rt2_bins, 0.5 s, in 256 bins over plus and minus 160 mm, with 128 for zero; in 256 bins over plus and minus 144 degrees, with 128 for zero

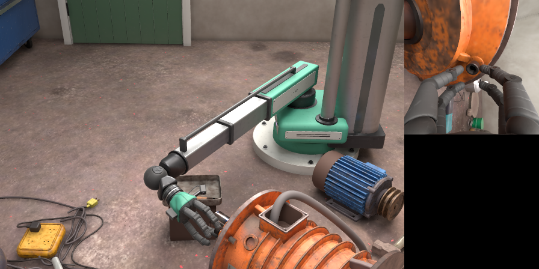R 391 917 278, -70 66 -26, -5 31 95, 29, tips 18 -22 147, 18 23 147, -18 22 147, -18 -22 146. Camera 349 1907 1184, 6 -86 -51, -100 -6 -1

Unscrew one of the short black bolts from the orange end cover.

0 125 126 122 105 143 116 221 128 133 128 128 123 128 128 123 128 128 132 128
